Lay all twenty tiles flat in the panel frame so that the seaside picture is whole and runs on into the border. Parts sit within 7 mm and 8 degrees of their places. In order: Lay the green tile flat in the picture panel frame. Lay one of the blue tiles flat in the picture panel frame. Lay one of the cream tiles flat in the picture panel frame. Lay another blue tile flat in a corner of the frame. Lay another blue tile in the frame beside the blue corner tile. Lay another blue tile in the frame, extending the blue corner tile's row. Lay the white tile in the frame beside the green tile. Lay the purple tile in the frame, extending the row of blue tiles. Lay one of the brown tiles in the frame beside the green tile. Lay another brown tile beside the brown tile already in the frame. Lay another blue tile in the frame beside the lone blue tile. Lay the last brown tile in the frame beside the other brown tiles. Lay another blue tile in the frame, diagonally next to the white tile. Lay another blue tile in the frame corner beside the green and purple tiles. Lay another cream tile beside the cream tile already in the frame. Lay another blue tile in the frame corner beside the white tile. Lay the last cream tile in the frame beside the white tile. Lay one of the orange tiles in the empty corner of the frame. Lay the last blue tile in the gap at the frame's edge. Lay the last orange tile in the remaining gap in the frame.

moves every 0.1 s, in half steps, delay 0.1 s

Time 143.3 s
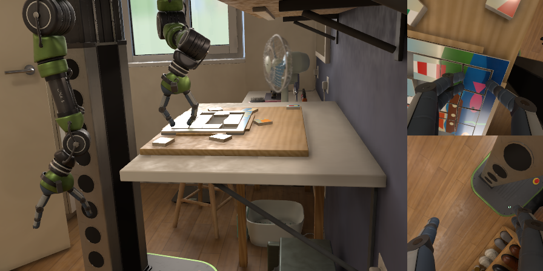C515 R390626518496599513588497547126t500425646i512574647m488574647e400485521 L479566550507600499401507508039t500529646i512473646m488473646e471492630

L502488501
L498482496
L496480486502504501500
L489480464502512501500
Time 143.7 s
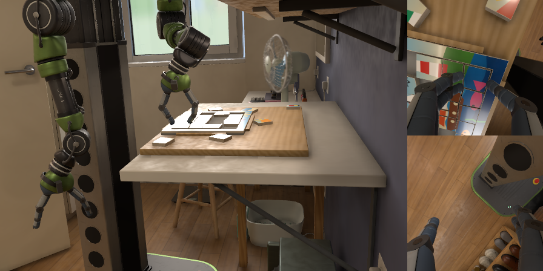C515 R390626518496599513588497547126t500425646i512574647m488574647e400485521 L479564550507600499401507508039t500528645i512472647m488472646e471492631

L482478438502520504500
L474482407500528506500
L468492383502532507500
L463506374502534507500
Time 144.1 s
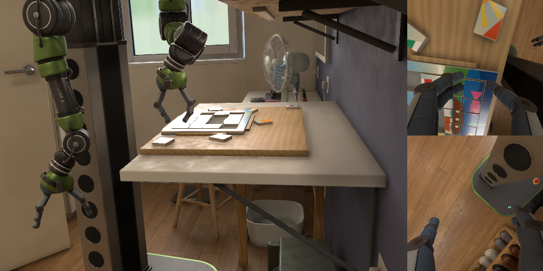C515 R390626518496599512588497547126t500425646i512574647m488574647e400485521 L476561539505600499402505520039t500528645i512472647m488472646e473493622

L463520377500532506500
L469524397500526506500
L477518425500520503500
L486508454500512503500
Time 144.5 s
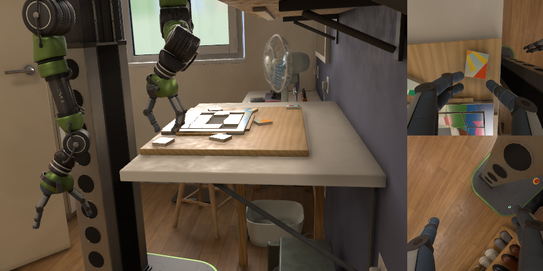C515 R390626517496599513588497547126t500425646i512574647m488574647e400485521 L470564518502600500407502538039t500528645i512472647m488472646e477490595

hold
L498500493
hold
hold
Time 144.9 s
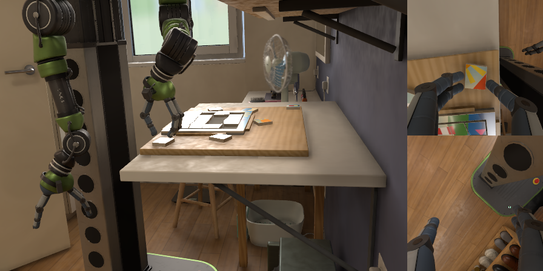C515 R390626518496599513588497547126t500425646i512574647m488574647e400485521 L469565515501600500408501540039t500528645i512472647m488472646e477489592

hold
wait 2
L500502503t500498500i500502500m500501500
L500506503t500493498i500506498m500505499
L500512503t500498499i500503499m500501500
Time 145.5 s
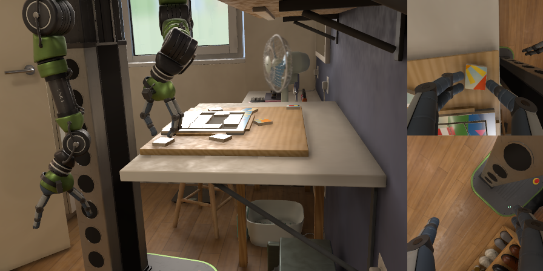C515 R390626518496599513588497547126t500425646i512574647m488574647e400485521 L469565515501600500408501540037t500527645i512473647m488473646e477489592

L502516501t500493498i500506499m500506499
L502516501t500500501i500500501m500500501
L502512501t500496500i500503500m500504500
Lt500504502i500498501m500499501
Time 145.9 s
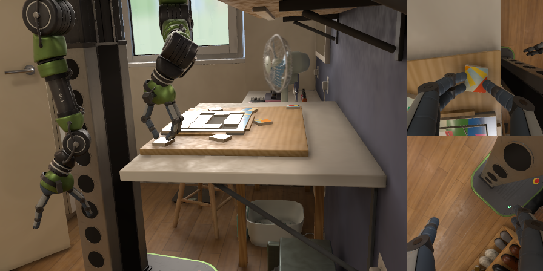C515 R390626518496599513588497547126t500425646i512574647m488574647e400485521 L469568515501600500408501540028t500523645i512477646m488477646e477489591

Lt500503501
hold
Lt500503500
Lm500499500
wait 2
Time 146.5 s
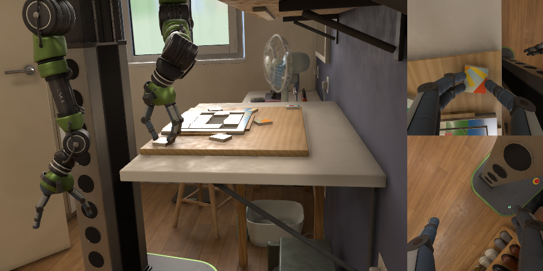C515 R390626518496599513588497547126t500425646i512574647m488574647e400485521 L469568515501600500408501540033t500526645i512476647m488476647e477489591

Lt500497500i500505500m500505500
Lt500496500
hold
Li500501499m500501499
Lt500494498i500506498m500506498
Lt500487495i500512496m500512496
Lt500484493i500514495m500514495
L500486503t500484494
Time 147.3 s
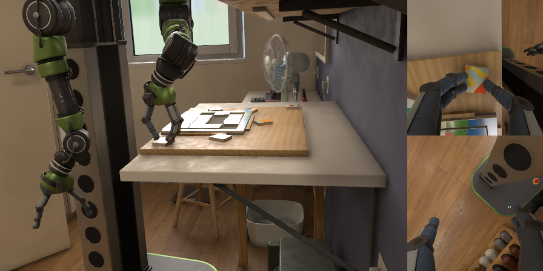C515 R390626518496599513588497547126t500425646i512574647m488574647e400485521 L469568515501600500408501540027t500523645i512479647m488479647e477489591

L500474503
L505464510500494500500t500483494i500515495m500515495
L515464523500486500500
L529458549500472500500
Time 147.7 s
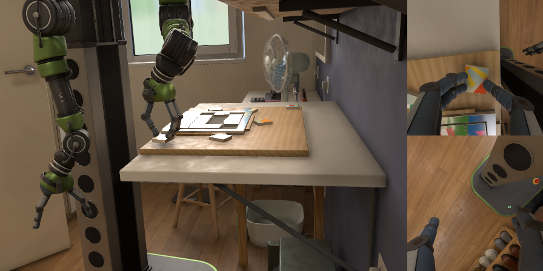C515 R390626518496599513588497547126t500425646i512574647m488574647e400485521 L469564516501600500408501539027t500523645i512479647m488479647e477490594

L544452574498458499500
L560460599500442497500
L570476615500430497500
L574490623501422496500
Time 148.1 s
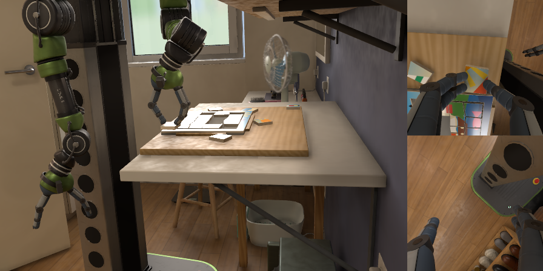C515 R390626518496599513588497547126t500425646i512574647m488574647e400485521 L475557525501600499402502520027t500523645i512479647m488479647e476492606

L575496625501418496500
L573498620501414496500
L573498618501412496500
L570500615501408496500
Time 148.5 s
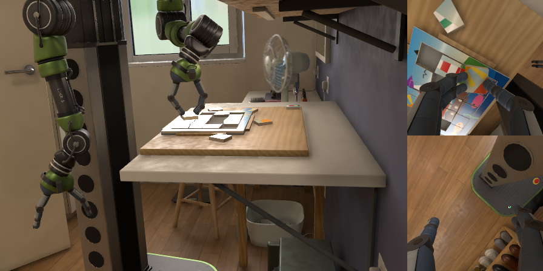C515 R390626518496599513588497547126t500425646i512574647m488574647e400485521 L488556545503600501404503474027t500523645i512479647m488479647e470492628

L570500612503406497500
L568508608503406497500
L566516604504406495500
L561526594504410495500
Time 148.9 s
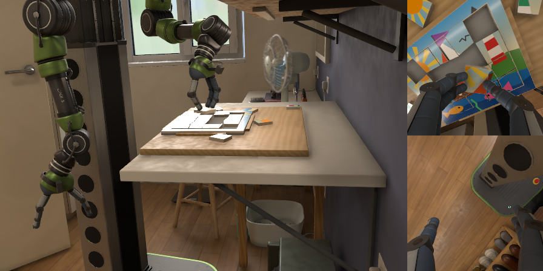C515 R390626518496599513588497547126t500425646i512574647m488574647e400485521 L500556564503600503430504428027t500523645i512479647m488479647e455488639

L553530582505418497500
L541526563504436498500
L529520543503454497500
L518512526501474498500
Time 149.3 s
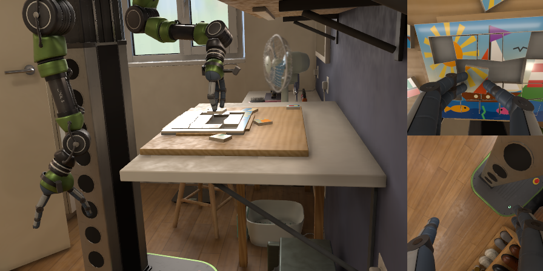C515 R390626518496599512588497547126t500425646i512574647m488574647e400485521 L509561579501600507475507404027t500523645i512479647m488479647e442485637

L509506511501488498500
hold
hold
hold
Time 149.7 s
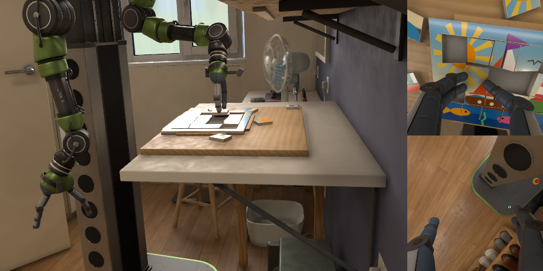C515 R390626518496599513588497547126t500425646i512574647m488574647e400485521 L511562581501600507483507402027t500523645i512479647m488479647e441484636

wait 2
L500508500501500498500
L500518500500498497500
L502524501
L502520504
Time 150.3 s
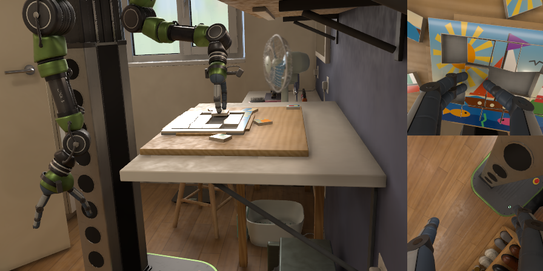C515 R390626518496599513588497547126t500425646i512574647m488574647e400485521 L511563581502600508483508402027t500523645i512479647m488479647e441484636

L503514503
L502506501
hold
hold
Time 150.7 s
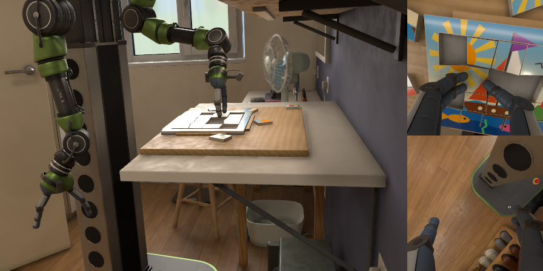C515 R390626518496599513588497547126t500425646i512574647m488574647e400485521 L511566582502600507483507402027t500523645i512479647m488479647e441484636

hold
Lt500488496i500510497m500510497
Lt500497499i500502499m500502499
Lt500504501i500496500m500496500
Lt500505501i500495500m500495500
Li500495500m500495500
Lm500498500
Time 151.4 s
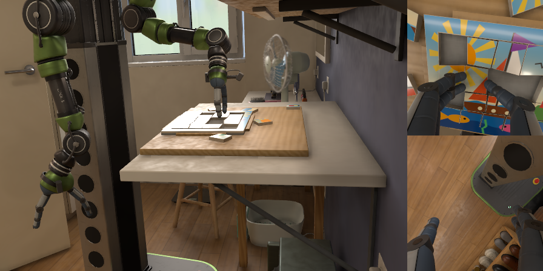C515 R390626518496599513588497547126t500425646i512574647m488574647e400485521 L511566582502600507483507402034t500526645i512475647m488475647e441484636

Li500499500
hold
L500492500502500501500
L502484501
L512480505500498503500
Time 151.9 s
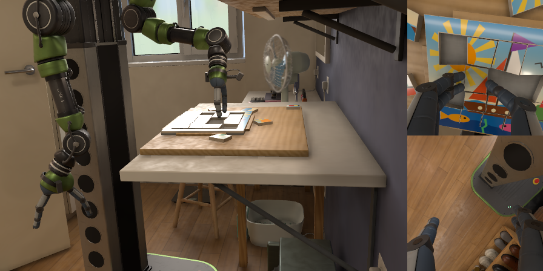C515 R390626518496599513588497547126t500425646i512574647m488574647e400485521 L511565582502600507483508402036t500527646i512474647m488474647e441484636

L525484514499494502500
L552486526499490502500
L578486541499486502500
L607488557497486500500
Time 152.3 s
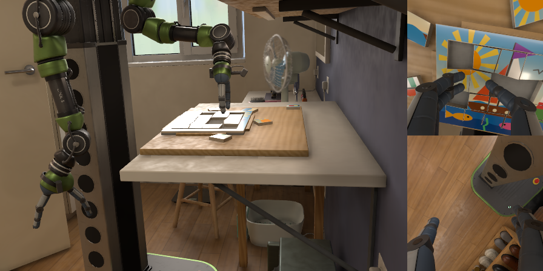C515 R390626518496599512588497547126t500425646i512574647m488574647e400485521 L516562584501600507487507401036t500527646i512474647m488474647e441485633

L626494568497486500500
L638498575
L641502578497498500500
L643506579497504500500
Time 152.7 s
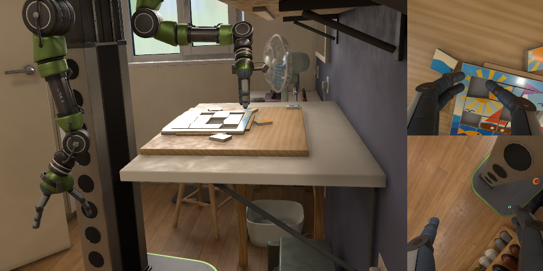C515 R390626518496599513588497547126t500425646i512574647m488574647e400485521 L536561595500600505494505400036t500527646i512474647m488474647e451490620

L641510578497510500500
L641510578497514500500
L638508575497518500500
L631508572498520499500
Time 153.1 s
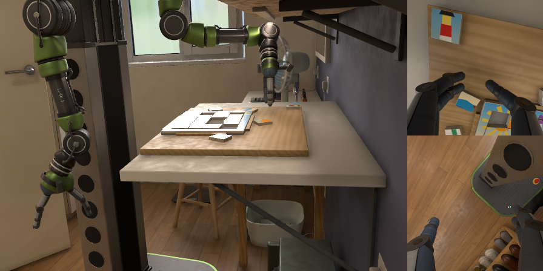C515 R390626518496599513588497547126t500425646i512574647m488574647e400485521 L560563608500600502488502401036t500527646i512474647m488474647e474493617

L616508564498520499500
L589506550498518499500
L561502533
L533500517500508500500
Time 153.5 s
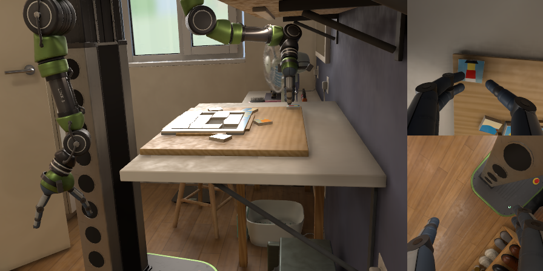C515 R390626518496599512588497547126t500425646i512574647m488574647e400485521 L580565619500600501477501403036t500527646i512474647m488474647e501489621

hold
L502498501
hold
hold
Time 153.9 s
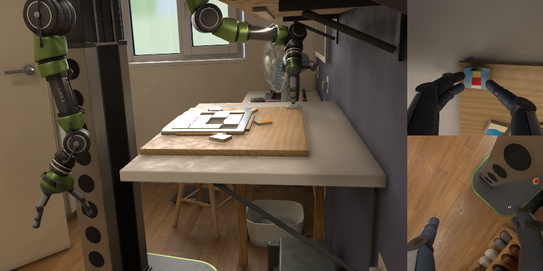C515 R390626518496599513588497547126t500425646i512574647m488574647e400485521 L582565620500600501475501403036t500527646i512474647m488474647e503488622

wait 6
L496506499t500502500i500498500m500498500
L494514498500498500500
L496518499
L498518499
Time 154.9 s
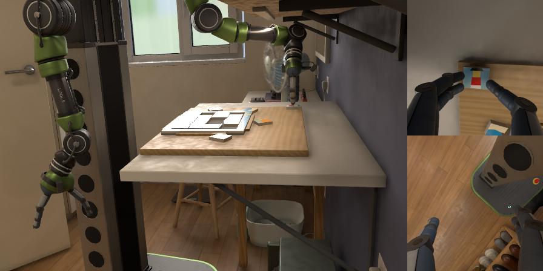C515 R390626518496599512588497547126t500425646i512574647m488574647e400485521 L581565620500600501475501403039t500529646i512473647m488473647e503488622

hold
hold
hold
L497500500
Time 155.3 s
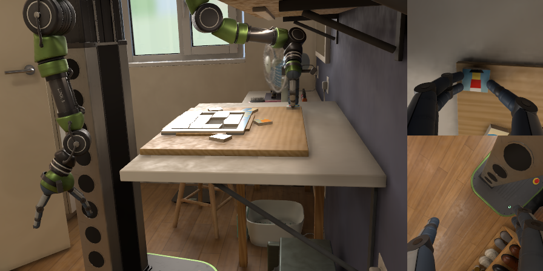C515 R390626518496599513588497547126t500425646i512574647m488574647e400485521 L581568619500600501476501403040t500529646i512472647m488472647e504488622

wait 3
Lt500496500i500504500m500504500
Lt500495500i500505500m500505500
Lt500498500i500501500m500501500
Lt500492498i500506499m500506499
L498498499t500485495i500512497m500512497
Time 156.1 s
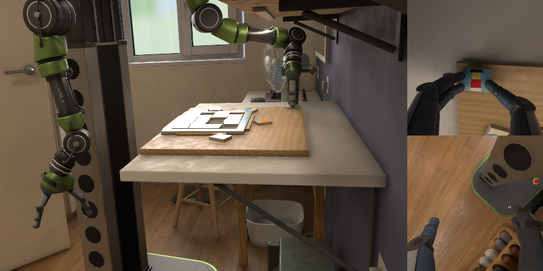C515 R390626518496599512588497547126t500425646i512574647m488574647e400485521 L581568620500600501476501403034t500525645i512474647m488474647e504488622

L498486499t500483494i500514496m500514496
L497474497t500484494i500513496m500513496
L491468489t500486495i500512496m500512496
L480472478500498500500i500511497m500512497
L459480452500494500500t500487496
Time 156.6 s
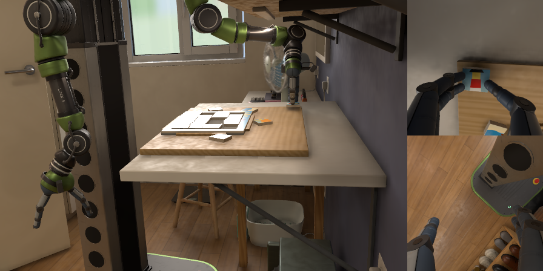C515 R390626518496599512588497547126t500425646i512574647m488574647e400485521 L580564619500600501476501403034t500525645i512474647m488474647e501489621

L437486426501492498500
L415492399503490500500
L398494382503492500500
L390492373503494500500
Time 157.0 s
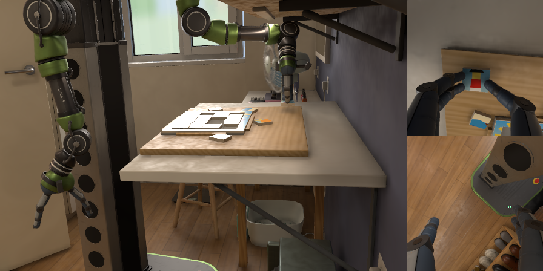C515 R390626518496599512588498547126t500425646i512574647m488574647e400485521 L572562609500600502479502402034t500525645i512474647m488474647e491491618

L386488369
L387488367
L387492367500502500500
L389496368500504500500
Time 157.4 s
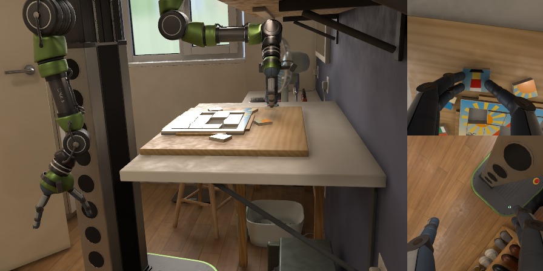C515 R390626518496599513588497547126t500425646i512574647m488574647e400485521 L554561587501600504482504402034t500525645i512474647m488474647e473493617

L389498368501506498500
L389500368501508498500
L389500368500508500500
L395504376500506500500
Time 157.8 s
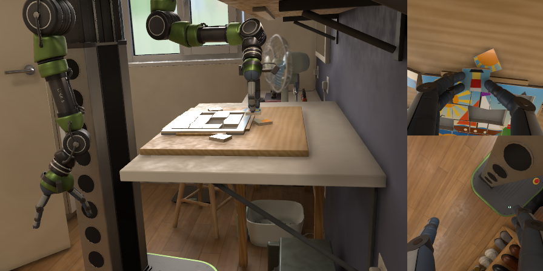C515 R390626518496599513588497547126t500425646i512574647m488574647e400485521 L535560565502600506479506402034t500525645i512474647m488474647e465492623

L407506390500504500500
L429508413500504500500
L453506439
L475506465
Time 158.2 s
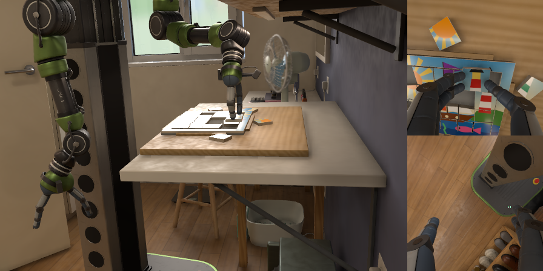C515 R390626518496599513588497547126t500425646i512574647m488574647e400485521 L519561547502600507476507403034t500525645i512474647m488474647e467492625

L489504485
hold
L498498499499500502500
L500498500
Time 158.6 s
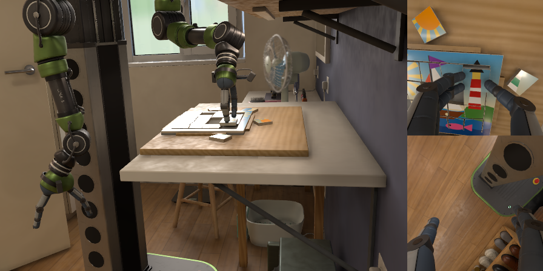C515 R390626518496599513588497547126t500425646i512574647m488574647e400485521 L516562542502600507476507403034t500525645i512474647m488474647e469492625

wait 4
L502500501
hold
hold
L500502503
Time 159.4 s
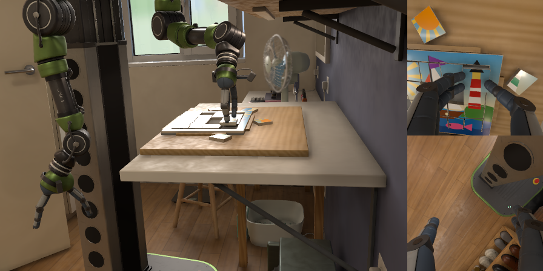C515 R390626518496599513588497547126t500425646i512574647m488574647e400485521 L516562542501600506476506403034t500525645i512474647m488474647e469492624

L502504504
L502512504
L500518503
L500520500
L500518500
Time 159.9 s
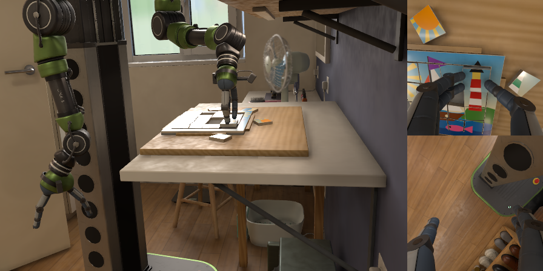C515 R390626518496599513588497547126t500425646i512574647m488574647e400485521 L516563543501600506476506403034t500525645i512474647m488474647e469492624

L500512500
hold
hold
hold
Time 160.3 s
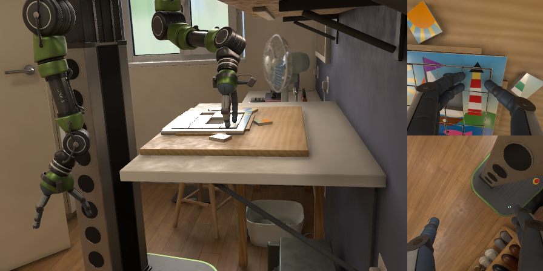C515 R390626518496599513588497547126t500425646i512574647m488574647e400485521 L516566543502600506476506403034t500525645i512474647m488474647e469492624

hold
Lt500489496i500509497m500510497
Lt500495498i500505498m500505498
Lt500502500i500499499m500499499
Lt500504501i500497500m500497500
Lt500504501i500496500m500496500
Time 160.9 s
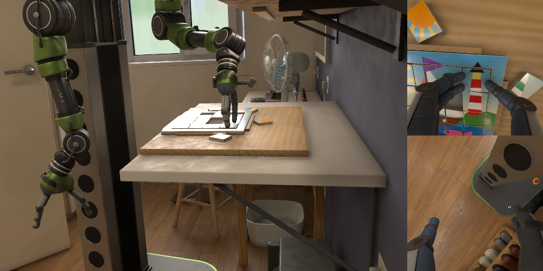C515 R390626518496599513588497547126t500425646i512574647m488574647e400485521 L516566543501600506476506403035t500526645i512475646m488474646e469492624

Li500497501
L500496500m500499500
L500488500
L498482496500502500500
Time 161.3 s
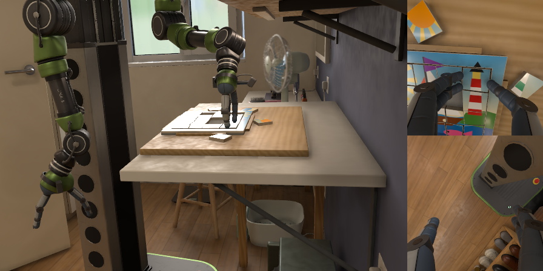C515 R390626518496599513588497547126t500425646i512574647m488574647e400485521 L516565543501600506476506403041t500530646i512471647m488471646e469492624

L496482486500508500500
L490482463497520500500i500501500
L482482435496536502500
L476490411495548503500
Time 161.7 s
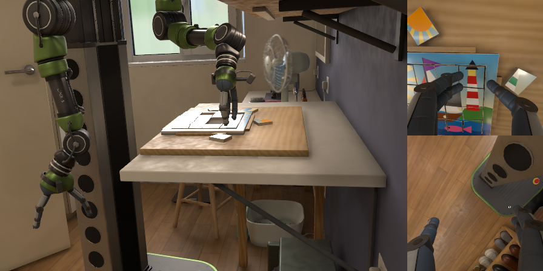C515 R390626518496599513588497547126t500425646i512574647m488574647e400485521 L515563539502600506469506405041t500530646i512471647m488471646e470492623

L472504394495556503500
L474514401495552503500
L478518421495540503500
L486514451495526503500
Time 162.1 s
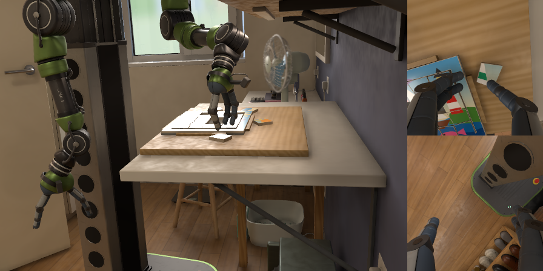C515 R390626518496599513588497547126t500425646i512574647m488574647e400485521 L511563523502600503443503418041t500530646i512472647m488471646e477493612

hold
L497502495
hold
hold
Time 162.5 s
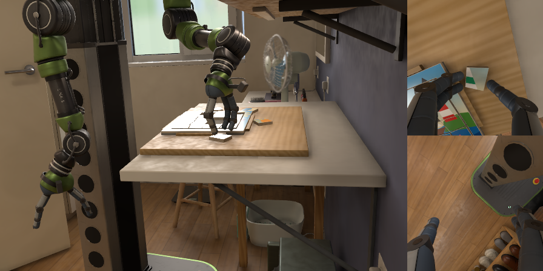C515 R390626518496599513588497547126t500425646i512574647m488574647e400485521 L509565518501600501436501423041t500530646i512472647m488471646e480492606

hold
hold
hold
L500502500t500495500i500504500m500504500
L500506500
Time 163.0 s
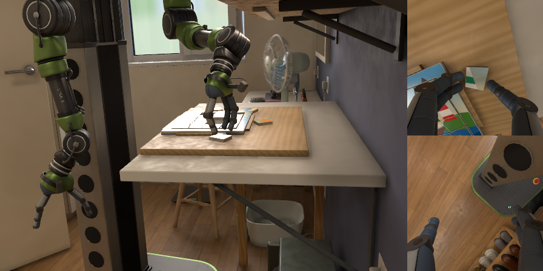C515 R390626518496599513588497547126t500425646i512574647m488574647e400485521 L509565518500600500436501423041t500530646i512472647m488471646e480492606

L500512500501500498500t500499499i500502499m500501500
L499514502t500495499i500505499m500504500
L499514502t500499500i500501500m500502500
L499512502t500497500i500502500
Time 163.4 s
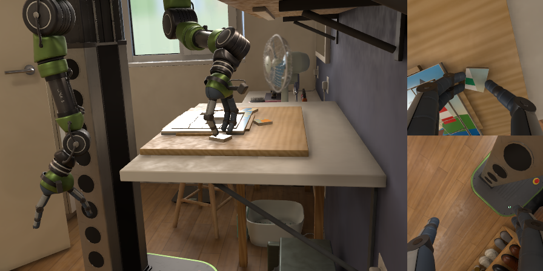C515 R390626518496599513588497547126t500425646i512574647m488574647e400485521 L509566518501600501436501423033t500526645i512476646m488475646e480492606

Lt500501500i500499500
Lt500501500
hold
hold
Lt500497500i500504500m500503500
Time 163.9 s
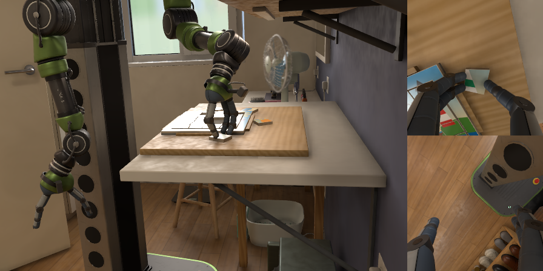C515 R390626518496599513588497547126t500425646i512574647m488574647e400485521 L509568518501600501436501423031t500525645i512476646m488476646e481492605

Lt500496500m500504500
Li500504500m500504500
Lt500499500i500501500m500501500
Lt500492497i500507498m500506498
Lt500484494i500512496m500512496
Lt500481493i500515495m500515495
L499486502t500482493m500514495
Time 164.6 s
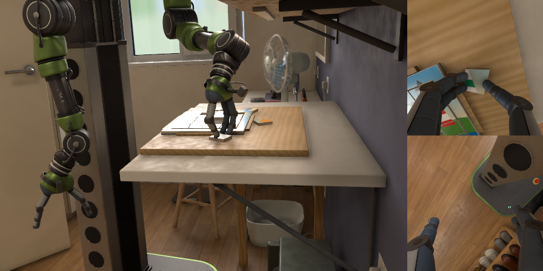C515 R390626518496599513588497547126t500425646i512574647m488574647e400485521 L509568518501600501436502423025t500522645i512479646m488479646e481492606

L500472503
L500460513499496502500i500514495
L497458529499490502500
L495458559499478502500
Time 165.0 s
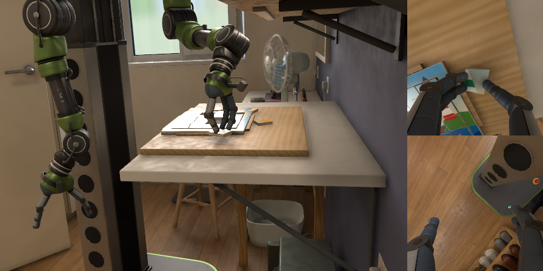C515 R390626518496599513588497547126t500425646i512574647m488574647e400485521 L509563520501600501438501422025t500522645i512479646m488479646e479492608

L493464591499466502500
L491476624496452502500
L489492643496444502500
L487508644496440502500
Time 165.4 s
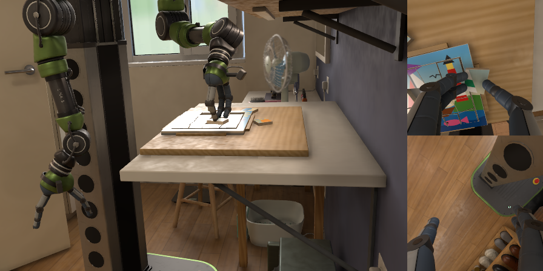C515 R390626518496599513588497547126t500425646i512574647m488574647e400485521 L508558537500600499458499409025t500522645i512479646m488479646e469492626

L488518631496444502500
L490520602497456500500
L493518570497468500500
L497510537
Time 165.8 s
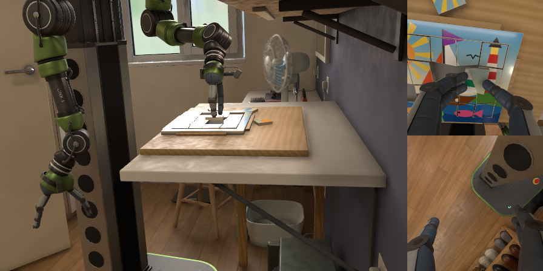C515 R390626518496599512588497547126t500425646i512574647m488574647e400485521 L506561555499600496483496402025t500522645i512479646m488479646e457489638

hold
L502502504501498498500
hold
hold
